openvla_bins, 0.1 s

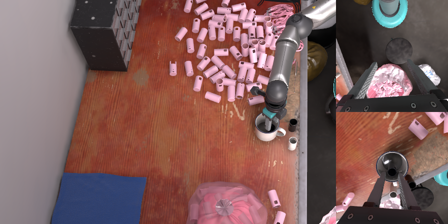R 373 41 1779, 12 47 88, 71 -66 26, 33. L 838 -90 1629, 12 47 88, 98 6 -17, 80. Camera 1720, -12 -47 -88

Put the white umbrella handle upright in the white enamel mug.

137 134 124 130 136 143 139 128 128 128 128 128 128 255
